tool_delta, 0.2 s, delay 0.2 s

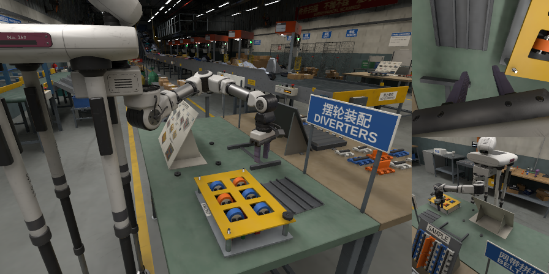R 223 414 833, 0 100 1, -75 0 -66, 46. Base. Camera 534, 0 36 93, 100 1 0

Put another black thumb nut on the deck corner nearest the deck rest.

R500500500 B498565500
